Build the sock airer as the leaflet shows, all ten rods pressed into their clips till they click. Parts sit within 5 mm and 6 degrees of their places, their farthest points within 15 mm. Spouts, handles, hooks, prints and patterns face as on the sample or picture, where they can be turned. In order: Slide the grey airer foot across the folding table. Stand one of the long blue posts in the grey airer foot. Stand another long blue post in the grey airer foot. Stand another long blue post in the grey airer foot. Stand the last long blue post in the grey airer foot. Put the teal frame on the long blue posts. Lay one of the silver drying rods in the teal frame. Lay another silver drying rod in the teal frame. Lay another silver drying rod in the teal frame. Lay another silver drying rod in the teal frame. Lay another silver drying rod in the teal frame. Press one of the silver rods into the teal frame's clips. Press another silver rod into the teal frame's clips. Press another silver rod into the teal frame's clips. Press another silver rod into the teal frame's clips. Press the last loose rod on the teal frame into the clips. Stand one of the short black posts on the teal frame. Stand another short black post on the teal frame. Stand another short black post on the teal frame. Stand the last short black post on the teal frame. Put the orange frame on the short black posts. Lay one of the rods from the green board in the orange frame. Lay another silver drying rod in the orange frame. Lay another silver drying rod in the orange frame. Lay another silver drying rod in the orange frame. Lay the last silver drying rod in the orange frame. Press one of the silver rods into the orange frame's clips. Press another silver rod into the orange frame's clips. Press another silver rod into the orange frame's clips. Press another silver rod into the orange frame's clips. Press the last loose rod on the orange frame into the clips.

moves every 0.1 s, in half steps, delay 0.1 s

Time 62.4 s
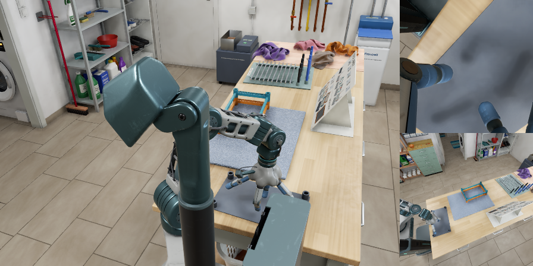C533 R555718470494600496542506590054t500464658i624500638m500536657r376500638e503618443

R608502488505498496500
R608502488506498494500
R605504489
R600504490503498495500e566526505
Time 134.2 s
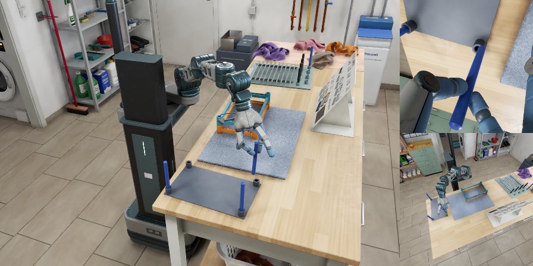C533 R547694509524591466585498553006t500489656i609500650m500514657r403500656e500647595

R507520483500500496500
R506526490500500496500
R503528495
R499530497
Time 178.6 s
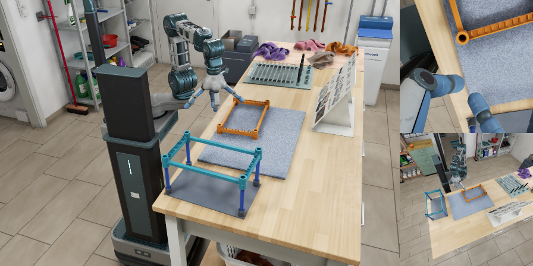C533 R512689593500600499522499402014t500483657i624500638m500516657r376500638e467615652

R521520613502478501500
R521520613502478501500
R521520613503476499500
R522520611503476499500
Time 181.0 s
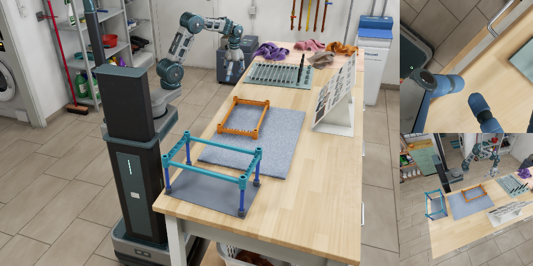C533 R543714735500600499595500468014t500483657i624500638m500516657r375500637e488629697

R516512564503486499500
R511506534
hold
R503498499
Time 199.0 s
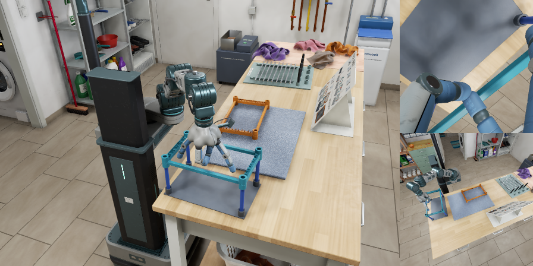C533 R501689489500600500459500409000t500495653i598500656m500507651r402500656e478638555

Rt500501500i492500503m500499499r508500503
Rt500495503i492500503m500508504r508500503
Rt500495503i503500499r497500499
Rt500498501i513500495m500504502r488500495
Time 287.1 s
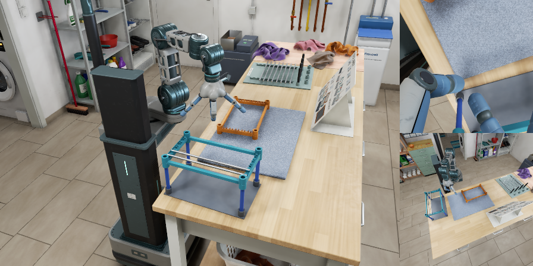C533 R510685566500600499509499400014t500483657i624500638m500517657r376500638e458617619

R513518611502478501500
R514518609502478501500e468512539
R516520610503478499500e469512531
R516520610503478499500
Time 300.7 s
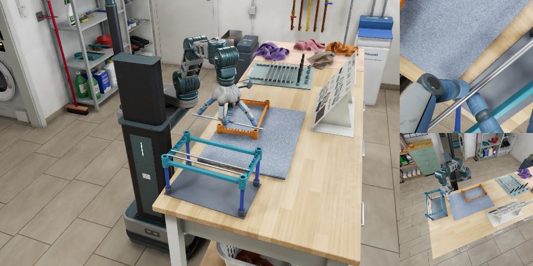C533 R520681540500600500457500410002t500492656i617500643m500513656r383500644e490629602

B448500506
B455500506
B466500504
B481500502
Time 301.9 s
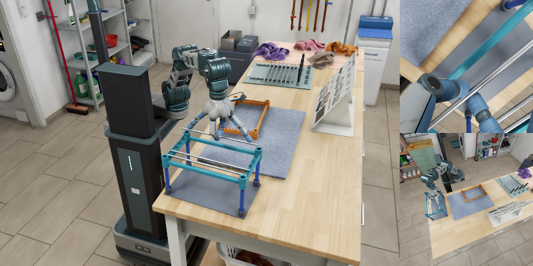C533 R513681519500600500459500409002t500492656i617500643m500513656r383500644e483629583

R493500480
R484502459
R477506436t500511494
R476510429
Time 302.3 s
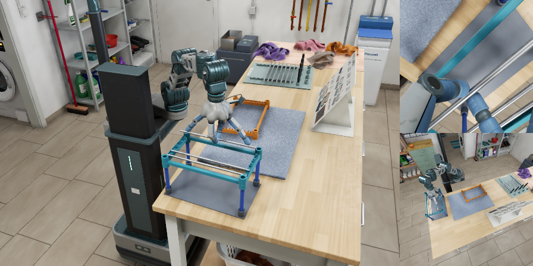C533 R510681511500600500459500409002t500492656i617500643m500513656r383500644e482633575

R479516440
R486520460
R495514481
hold
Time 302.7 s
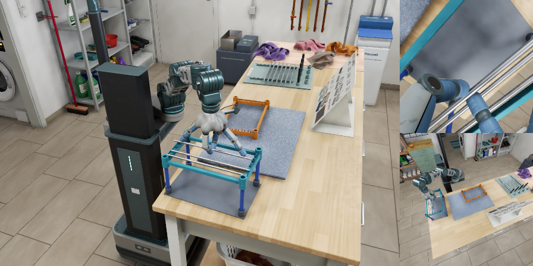C533 R507685502500600500459500409002t500492656i617500643m500513656r383500644e481640566

hold
hold
hold
R501508503
R502518508
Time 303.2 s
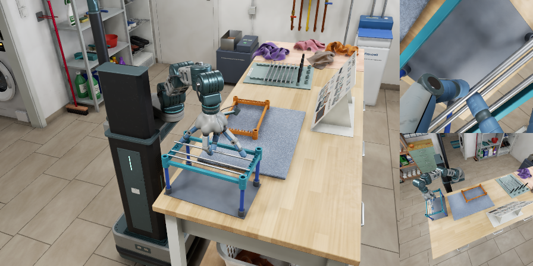C533 R507685502500600500459500409002t500492656i617500643m500513656r383500644e481640566

R502518508
R502512504
R498508499
hold
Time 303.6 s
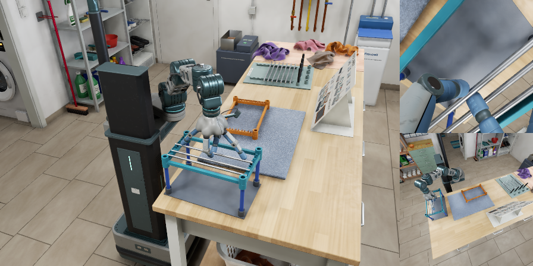C533 R507689503500600500459500409002t500492656i617500643m500513656r383500644e481638568

hold
hold
R500500500
R502502501t500506497i497500503m500487493r503500503
R502504501t500499500i501500500m500499500r501500500
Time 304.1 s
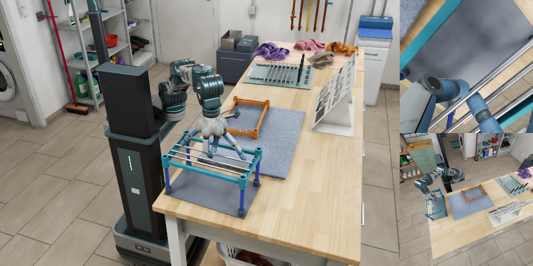C533 R507689503500600500459500409003t500492656i618500643m500513656r383500644e481638569

R502506501t500498500i499500500m500502500r501500500
Rt500496500i498500501m500504500r503500502
R500496500t500496500m500504499r504500503
R500488500t500497500i500500499r500500499
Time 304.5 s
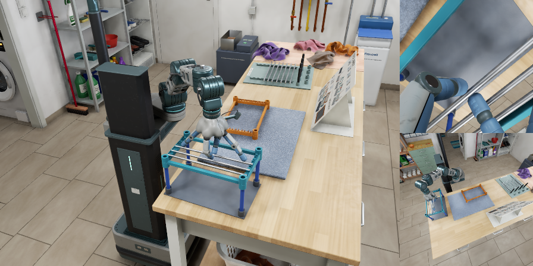C533 R508689503500600500459500409011t500488657i616500644m500517656r385500646e481638569

R498480499t500495500i503500498m500501500r496500496
R498472499t500495501i505500496r493500494
R500474500i504500497m500500501r493500495
R500486500t500498500i504500497
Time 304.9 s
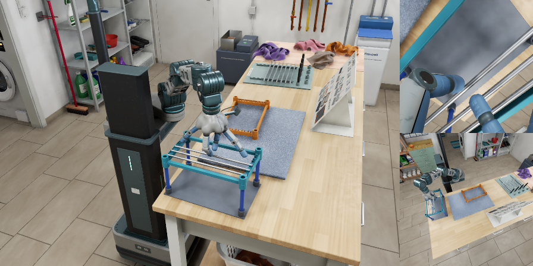C533 R508684503500600500459500409017t500482657i620500641m500519657r379500641e481639567

Rr497500497
Rt500499500i503500498
hold
R501498505
R506492522500496500500t500504498i499500501m500494497
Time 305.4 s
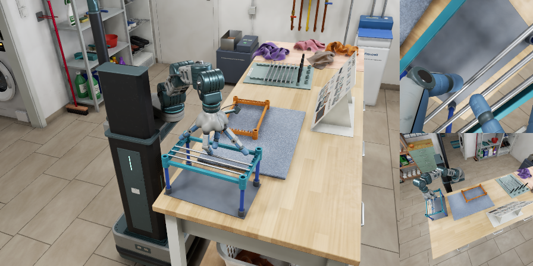C533 R508684503500600500459500409019t500481657i624500638m500519657r376500639e481639567

R510482543500490500500t500502500i500500499m500498500
R515472571500484500500t500505498i499500501m500493497r501500501
R520464590500482500500t500509496i495500504m500486493r504500504
R523460601500478500500t500501499i500500501m500498499r500500499
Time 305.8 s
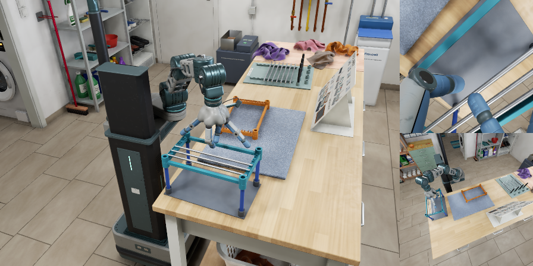C533 R510680513501600500466500406009t500486656i623500639m500513655r377500639e482630580

R524460603501478503500t500504498i496500503m500494497r502500501
R523460605501478503500t500494503i503500497m500509505r497500498
R523462605502478501500t500495503
R524466608502478501500
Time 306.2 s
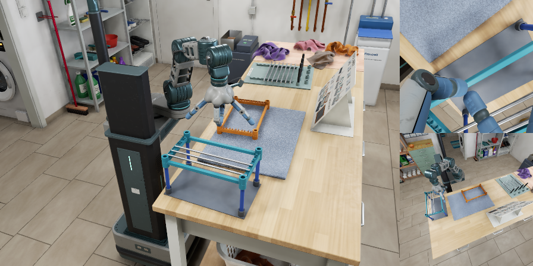C533 R516671535500600499482499402006t500487655i622500640m500511654r377500639e482622599

R524474608502478501500
R524482608502478501500e484480576
R524488611502478501500e481484574
R524496611502478501500e482490572
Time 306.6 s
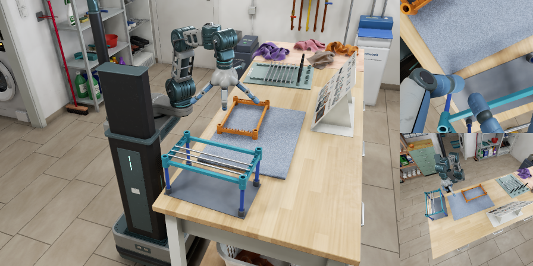C533 R522666558500600500498500400014t500483657i624500638m500516657r376500638e480618616

R526504612500476500500
R527512610500476500500
R524518608503478499500
R524526608503478499500
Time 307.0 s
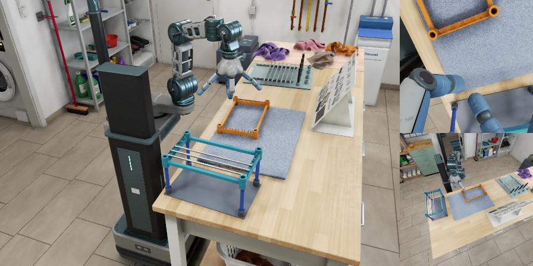C533 R528668581500600499515499401014t500483657i624500638m500516657r376500638e476617631

R524530608502478501500
R525530606499478502500
R525530606500478500500
R525530606500478500500e482500531
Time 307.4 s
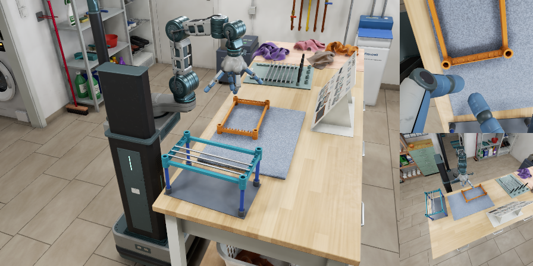C533 R534675603500600500531500405014t500483657i624500638m500516657r376500638e472617642

R524530608503478499500
R525530606503476499500
R525532606500476500500
R525532606500478500500
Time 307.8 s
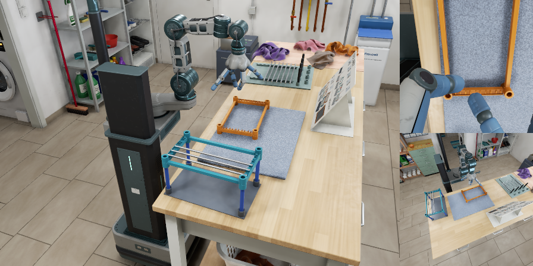C533 R540681626500600500546500411014t500483657i624500638m500516657r376500638e471617648

R525532606501478498500
R525530606501478498500
R525532606503478499500
R525532606502478501500
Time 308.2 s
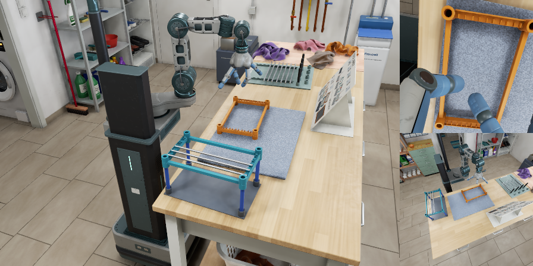C533 R546688648500600500560500420014t500483657i624500638m500516657r376500638e475617654

R523532605501476498500
R525532606501476498500
R525532606501478498500
R525532606501478498500
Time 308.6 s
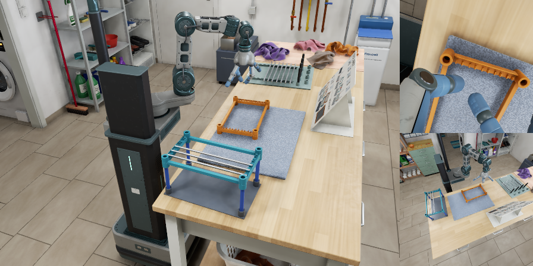C533 R551695670500600500572500431014t500483657i624500638m500516657r376500638e482617661

R525532606501478498500
R523532605500478500500
R525532606501478498500
R525532606503476499500
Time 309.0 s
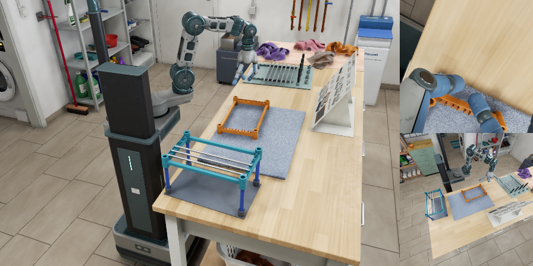C533 R557702692500600499582500443014t500483657i624500638m500516657r376500638e492621671

R523532605503476499500
R525532606501478498500
R525532606501478498500
R524532603501478498500
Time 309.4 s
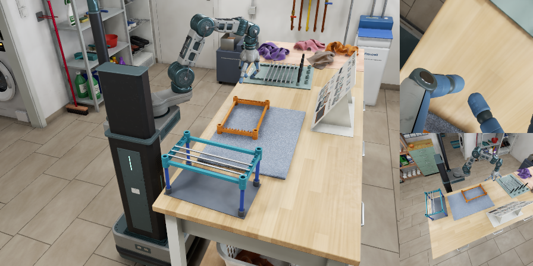C533 R563709715500600500591500458014t500483657i624500638m500516657r376500638e502629684

R523530596501480498500
R519524580501484498500
R513518558501488498500
R508508530
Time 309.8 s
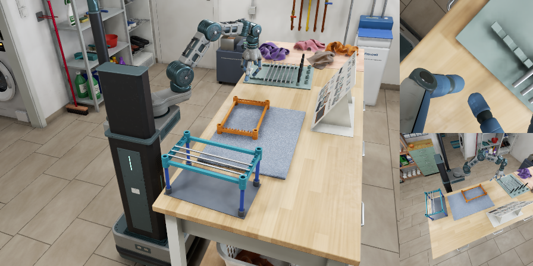C533 R568715734500600499596500471014t500483657i624500638m500516657r376500638e509639695

R504502509503498499500
hold
hold
R501500498500500500500
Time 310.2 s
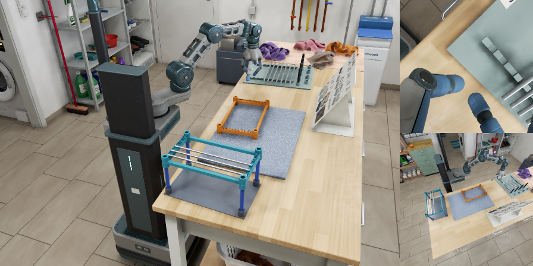C533 R568715736500600500596500472014t500483657i624500638m500516657r376500638e509640696

hold
hold
R500498500 B504500500
B515500499
B529500496
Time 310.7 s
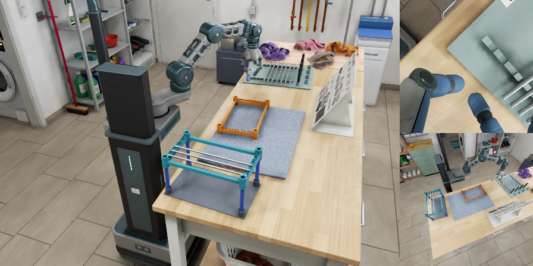C533 R569715737500600501596500472014t500483657i624500638m500516657r376500638e510640698

R501504505 B543500494
B552500492
B556499492
B555499492
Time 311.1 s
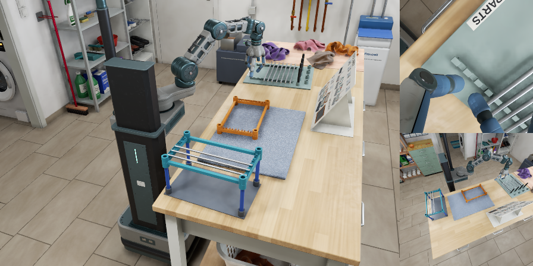C533 R577715753500600500596500471014t500483657i624500638m500516657r376500638e519640716

B549500495
B539500497
B525500497
hold
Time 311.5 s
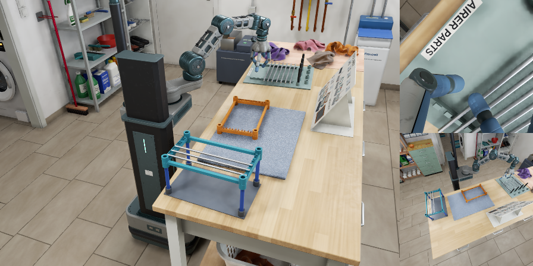C533 R587715769500600500595500469014t500483657i624500638m500516657r376500638e526640731

hold
hold
hold
hold
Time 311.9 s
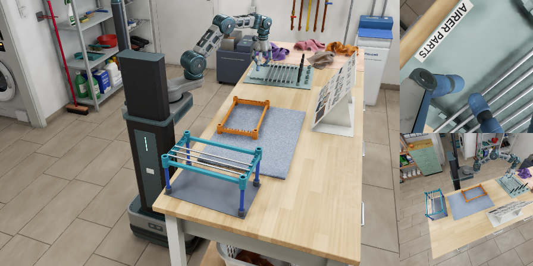C533 R587715769500600500595500469014t500483657i624500638m500516657r376500638e527640731

hold
hold
hold
R520508505
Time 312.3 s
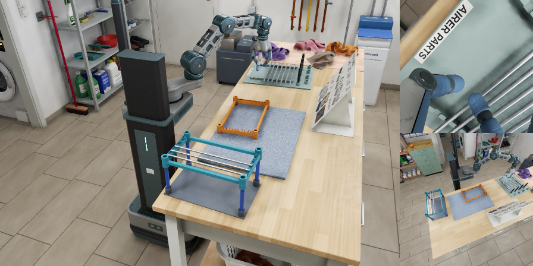C533 R587715770500600500595500469014t500483657i624500638m500516657r376500638e526640731

R539514508
R547522511
R542522510
R527522506
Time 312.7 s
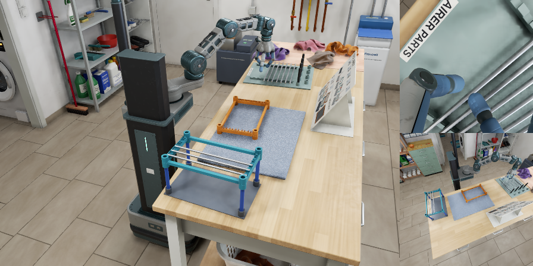C533 R594718771500600500595500469014t500483657i624500638m500516657r376500638e534651734

R514526503
R504526500
R500524500
R497520501
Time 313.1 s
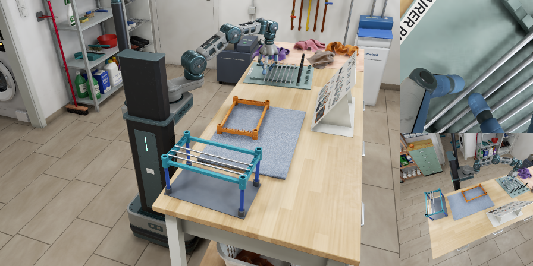C533 R597724772500600500595500469014t500483657i624500638m500516657r376500638e535654734

R497516501
R499510502
R500506500m500501501
hold
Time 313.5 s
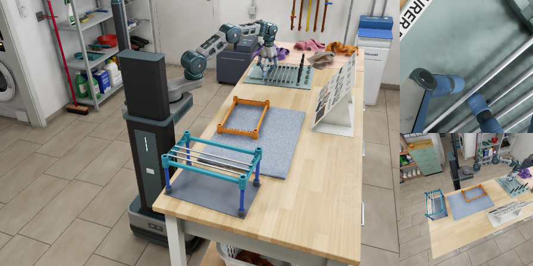C533 R597726772500600500595500469013t500483657i624500638m500516657r376500638e535654735

Rm500502501
Rm500502501
Rt500504500
Rm500501500
Rt500505500
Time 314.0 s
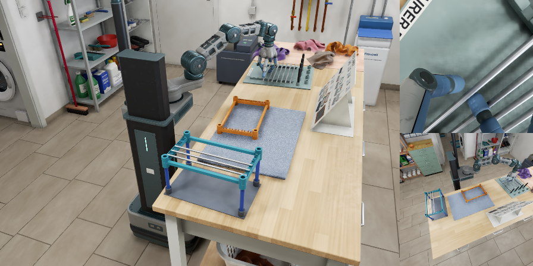C533 R597726772500600500595500469012t500485657i624500638m500516657r376500638e535654735

Rt500505500
Rt500505500
Rt500505500
Rt500502499i499500501m500497499
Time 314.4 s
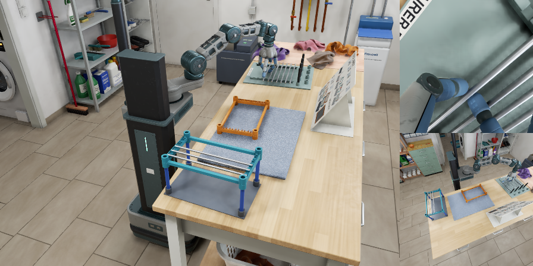C533 R597727772500600500595500469006t500491658i624500638m500516657r376500638e535654735

Rt500507495i497500503m500488494r503500503
Rt500512491i494500505m500479488r506500506
Rt500513491i493500506m500478487r507500506
Ri493500505r508500506
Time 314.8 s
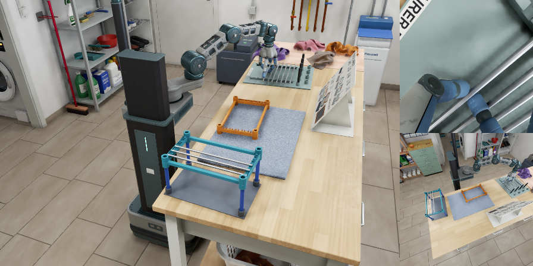C533 R597727772500600500595500469002t500493656i620500641m500514656r380500641e535654735

Ri493500505r507500506
Ri493500505r507500505
Ri493500505r507500505
R500490500
R500476500
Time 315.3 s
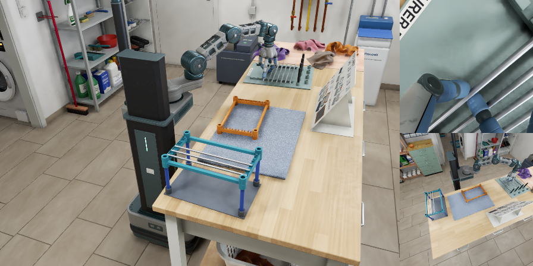C533 R597726772500600500595500469002t500493656i618500643m500514656r383500644e535654735

R499462495
R495456485500504500500
R489456464500512500500
R480462434500518500500
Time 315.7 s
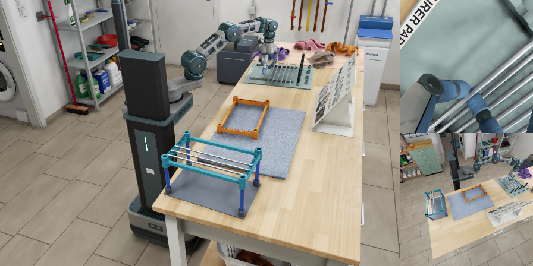C533 R596718768500600500594500466002t500493656i618500643m500514656r383500644e533648732

R474470409500522500500
R469476397500522500500
R468480394499524502500
R466480393499524502500
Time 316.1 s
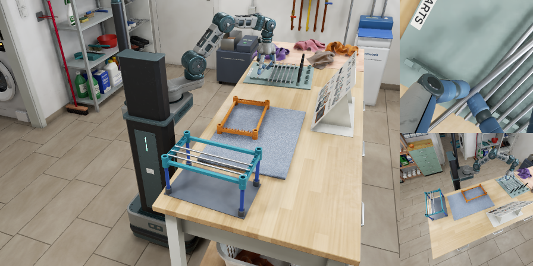C533 R589712748501600501587500451002t500493656i618500643m500514656r383500644e524632720

R467482392499524502500
R469482393499524502500
R469482393499524502500
R468480394499522502500
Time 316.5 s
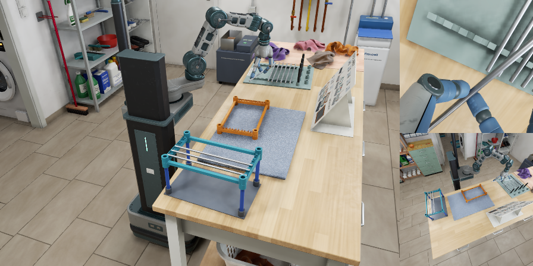C533 R582709726501600501577500436002t500493656i618500643m500514656r383500644e514623708

R466480393499524502500e461476448
R468482394499524502500t500512493i493500505m500478486r507500505
R469482393499524502500
R468480394499524502500
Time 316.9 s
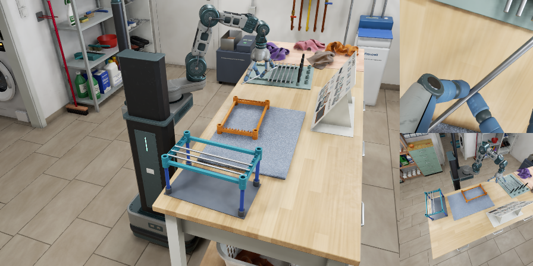C533 R574705703501600501565500424002t500493656i618500643m500514656r383500644e505619699

R468480394499524502500
R469482393499524502500
R471482394499524502500
R471480394499524502500
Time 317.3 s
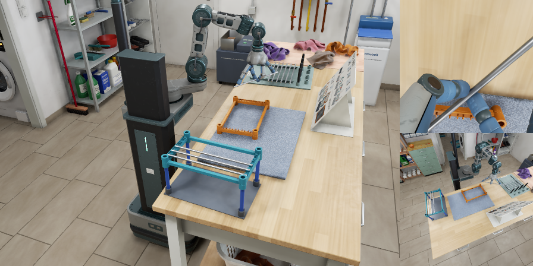C533 R567701681501600501551500414002t500493656i618500643m500514656r383500644e498617692

R468480394499524502500
R468482394497524501500
R469482393497524501500
R469482393499524502500
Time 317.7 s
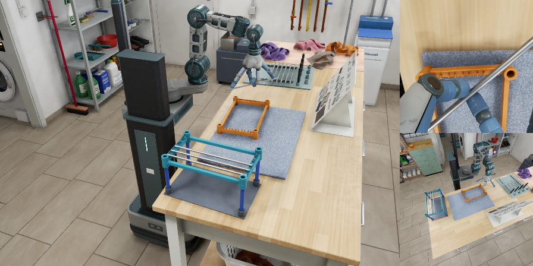C533 R560697659500600500535500406002t500493656i618500643m500514656r383500644e494617686

R469480393500524500500
R468480394500524500500
R468482394500524500500
R469482393499524502500
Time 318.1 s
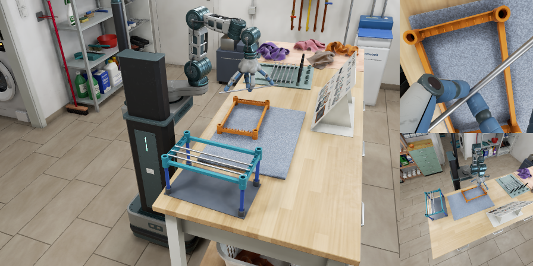C533 R552693637501600501518501402002t500493656i618500643m500514656r383500644e495617678

R469482393499524502500
R468482394499524502500e507502444
R470482395498522499500t500511494
R469482393498522499500
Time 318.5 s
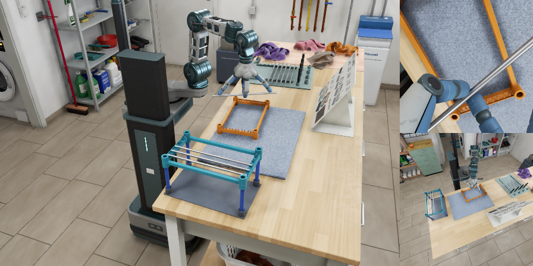C533 R545689614500600501501501400002t500493656i618500643m500514656r383500644e496617667

R469480393500524500500
R469480393500526500500
R469482393500524500500
R470482395498524499500
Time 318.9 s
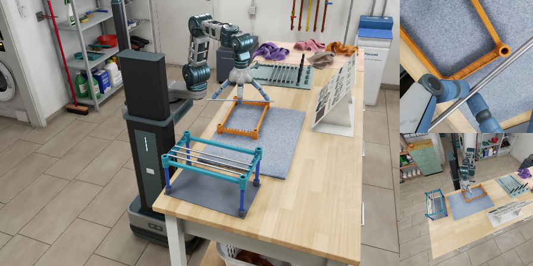C533 R538685592500600501483501401002t500493656i617500643m500514656r383500644e498619652

R470482395497524501500
R468482394499524502500
R471484401500522500500e485518406
R475488414498518499500e470512411
